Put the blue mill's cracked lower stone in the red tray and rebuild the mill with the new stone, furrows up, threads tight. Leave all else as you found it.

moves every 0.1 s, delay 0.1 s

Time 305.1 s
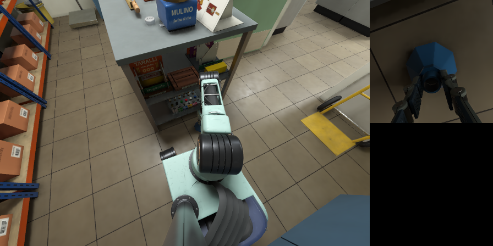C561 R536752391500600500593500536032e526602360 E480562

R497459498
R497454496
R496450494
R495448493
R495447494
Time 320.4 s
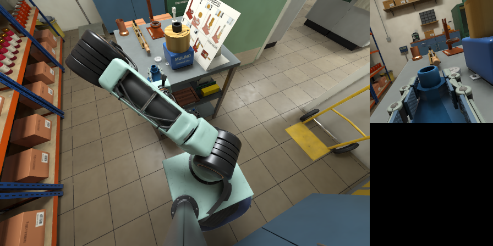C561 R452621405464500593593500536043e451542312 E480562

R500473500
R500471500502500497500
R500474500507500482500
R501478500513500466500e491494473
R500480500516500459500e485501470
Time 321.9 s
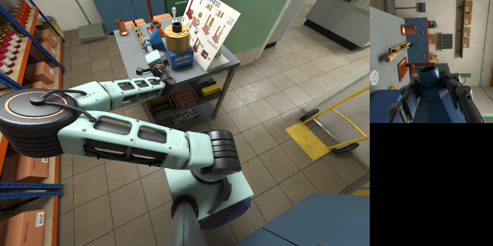C561 R453586406463500593471405488043e440544274 E480562

R504479505516500459500
R504480505516500458500
R504481506516500459500
R506483507517500459500
R507486509516500461500
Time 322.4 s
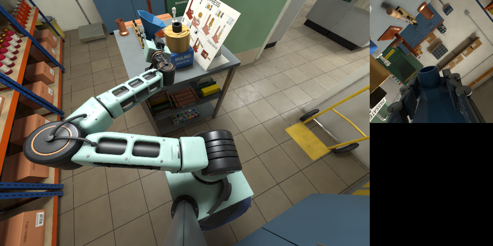C561 R454575408463500593415461466043e433564270 E480562

R510487513511502472500
R514488518506505485500
R522492527503508494500
R529496537501510498500
R533499542500510500500
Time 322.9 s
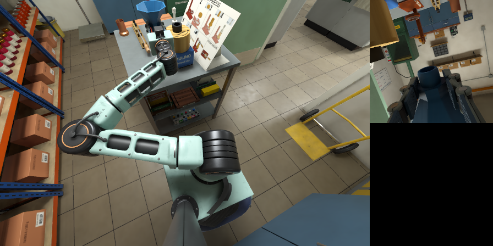C561 R462569419471500596404500471043e432578280 E480562

R534500542500511501500
R534501542500511501500
R533500541500511500500
R529501536500510500500
R523503528500508501500
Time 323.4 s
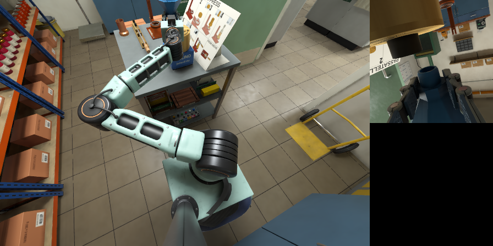C561 R480569442490500599401501490043e436578300 E480562

R514507517
R506509507
R502506501
R500501500500501500500
R500500500
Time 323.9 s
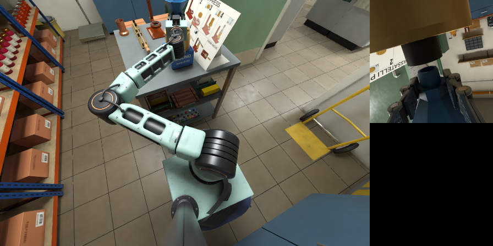C561 R485572449495500600400500495043e438580308 E480562

hold
hold
R499502500501500500500
R499504500502500500500
R499505500
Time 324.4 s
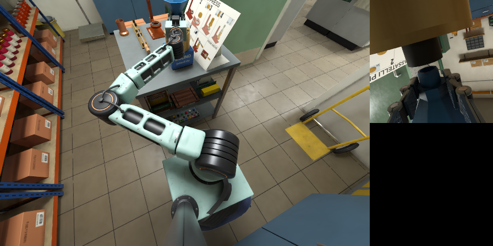C561 R485573449496499600400500496043e438581307 E480562

R500505499
R500505499
R499505500
R500504500
R500504500
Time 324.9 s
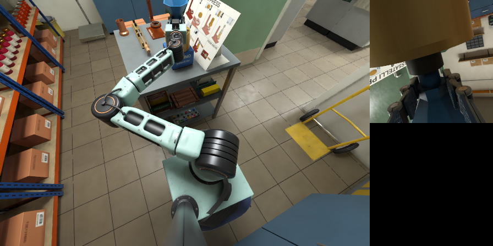C561 R484576449496499600400500496043e438585307 E480562

hold
hold
hold
R500502500
R500504500
R500506500
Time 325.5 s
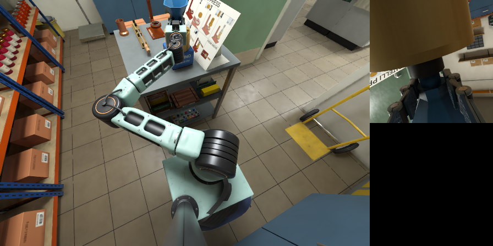C561 R484577449496498600400500496043e438586307 E480562

R500504499
hold
hold
hold
R500500499500500500510
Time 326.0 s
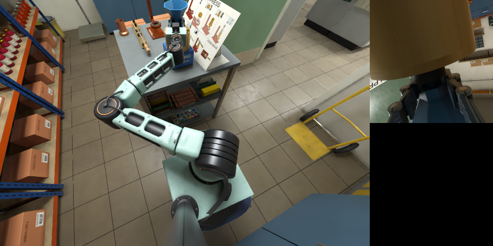C561 R484579449496498600400500496043e438587307 E480562

R500500499500500500505
hold
hold
hold
R500500500500500500496
R500500500500500500510
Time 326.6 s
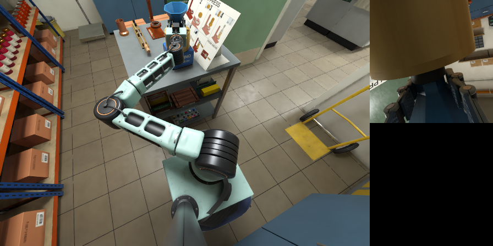C561 R484579449496499600400500496051e438587307 E480562

R500500500500500500503
R500499500500500500509
hold
hold
hold
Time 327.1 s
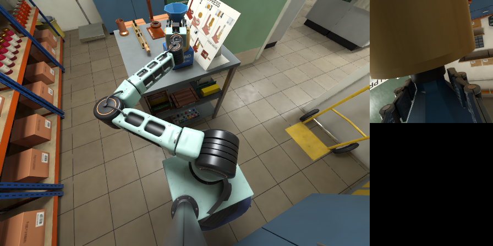C561 R484579449496499600400500496061e438587307 E480562

R500501500500500500507
hold
hold
hold
R500500500500500500508
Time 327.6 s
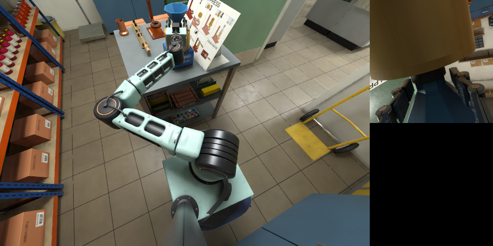C561 R484579449496499600400500496068e438587307 E480562

hold
hold
hold
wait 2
R501499490500500500540
R501499480500500500540
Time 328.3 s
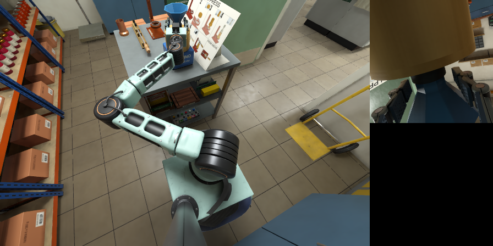C561 R484579448496499600400500496076e438587307 E480562

R500499471500500500540
R500500466500500500540
R501500458500500500540
R502500451500500500529
R501499451
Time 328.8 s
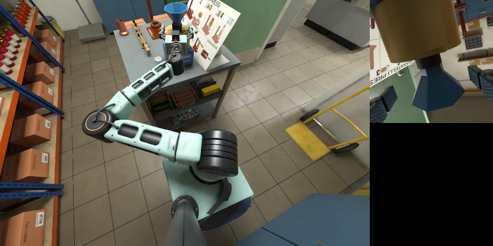C561 R485579429496499600400500496130e434588294 E480562

R501499456
R501500468
R501500480
R500501491
hold
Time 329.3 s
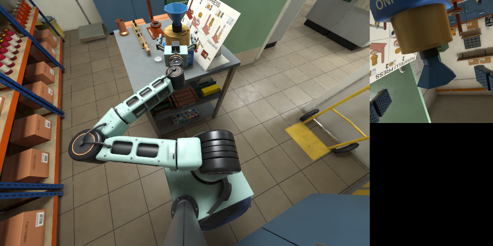C561 R486579412496499600400500496138e431588277 E480562

hold
hold
hold
hold
hold
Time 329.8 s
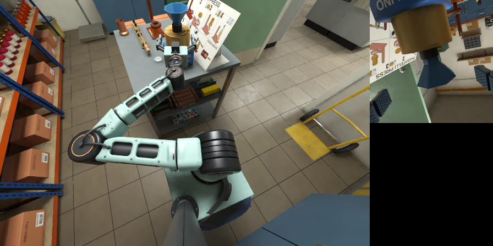C561 R486579411496499600400500496138e431588276 E480562

hold
hold
hold
hold
hold
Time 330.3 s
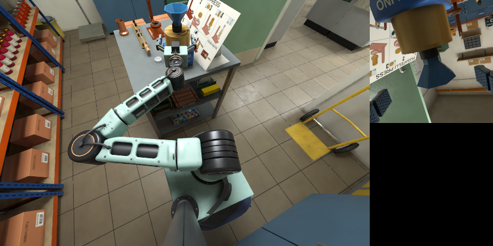C561 R486579411496499600400500496138e431588276 E480562

done
